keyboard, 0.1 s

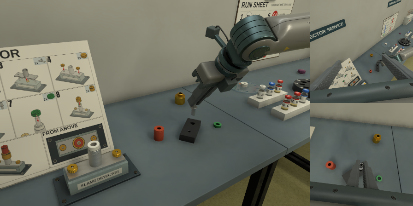R 127 301 603, -28 81 51, 88 0 47, 11. L -95 -188 320, 13 55 82, 99 -5 -12, 128. Camera 402, 1 46 89, 100 -3 0

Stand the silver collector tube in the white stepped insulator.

R> a16 r17 s13 q2 x10
